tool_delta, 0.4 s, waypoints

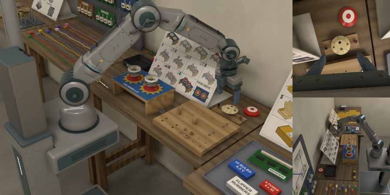R 354 743 1204, 14 99 9, 53 0 -85, 86. Base. Camera 821, 1 53 85, 100 -1 0

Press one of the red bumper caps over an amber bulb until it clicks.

R569534532500501500500 B500500500
